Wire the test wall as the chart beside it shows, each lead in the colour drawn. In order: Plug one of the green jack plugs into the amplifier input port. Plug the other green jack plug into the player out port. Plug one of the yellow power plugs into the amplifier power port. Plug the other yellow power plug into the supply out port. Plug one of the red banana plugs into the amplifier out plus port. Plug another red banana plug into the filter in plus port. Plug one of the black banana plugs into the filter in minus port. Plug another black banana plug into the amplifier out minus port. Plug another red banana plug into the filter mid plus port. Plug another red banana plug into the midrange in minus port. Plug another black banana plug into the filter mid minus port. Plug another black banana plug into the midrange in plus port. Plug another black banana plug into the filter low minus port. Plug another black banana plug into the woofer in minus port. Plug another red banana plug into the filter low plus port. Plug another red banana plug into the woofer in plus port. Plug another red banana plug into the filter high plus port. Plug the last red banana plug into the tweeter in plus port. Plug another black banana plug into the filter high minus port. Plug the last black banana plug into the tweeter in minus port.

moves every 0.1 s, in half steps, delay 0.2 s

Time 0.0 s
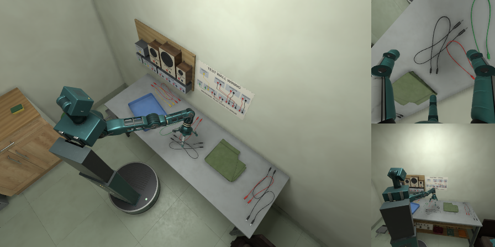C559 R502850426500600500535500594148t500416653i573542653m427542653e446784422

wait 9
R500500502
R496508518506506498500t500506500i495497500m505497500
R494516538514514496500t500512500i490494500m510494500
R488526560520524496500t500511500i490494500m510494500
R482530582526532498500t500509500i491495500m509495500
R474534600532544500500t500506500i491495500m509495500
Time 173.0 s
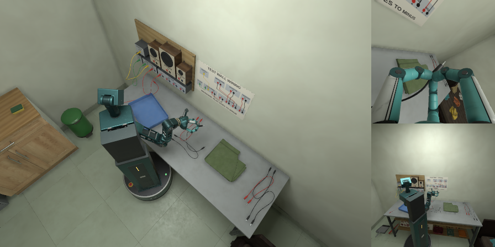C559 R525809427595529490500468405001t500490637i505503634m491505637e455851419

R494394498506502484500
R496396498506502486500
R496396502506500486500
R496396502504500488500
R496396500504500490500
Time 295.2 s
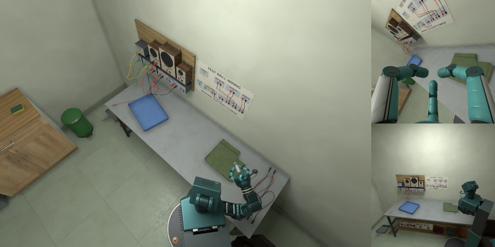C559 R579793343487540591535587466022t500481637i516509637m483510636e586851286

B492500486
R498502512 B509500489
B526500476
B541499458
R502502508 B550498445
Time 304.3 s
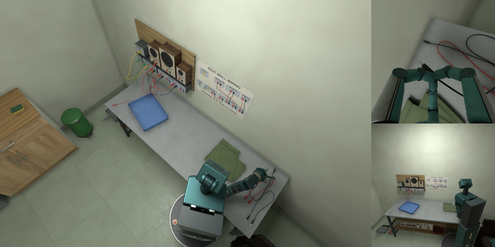C559 R645866355554580525442557443001t500495633i509505637m491505637e560879322

R502396496488514500500
R504396496490512498500
R504394496492514494500
R504396496494514490500
R504398496494514486500
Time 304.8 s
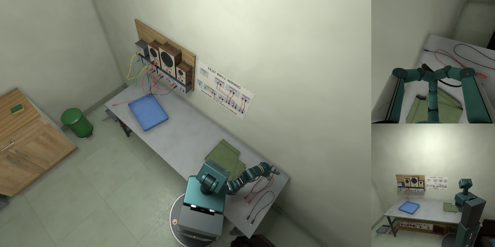C559 R644839352557582509434552445001t500495633i509505637m491505637e583865332

R504398494496514484500
R504398494498514480500
R504398494498512480500
R502398494498512480500
R500398494500510478500
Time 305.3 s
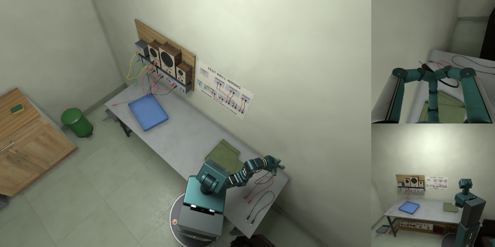C559 R646811350568574498435559452000t500495633i509505637m491505637e597845343

R498398496500508478500
R498398496500508480500
R498398496502508480500
R498398496502508482500
R500398496502508482500
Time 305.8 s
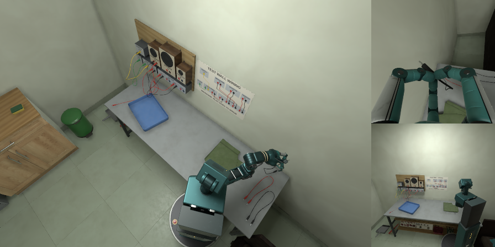C559 R646784348580560492443570457000t500495633i509505637m491505637e603826351

R500398496502508482500
R500398496502508484500
R498398496502510484500
R498398494502512484500
R498398494502512484500
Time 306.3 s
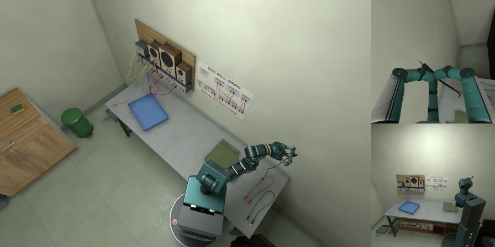C559 R646756347587547487451579463000t500495633i509505637m491505637e604806357

R498398494502510484500
R498400496502510484500
R496406496502510484500
R496416498500508484500
R498428498500506486500
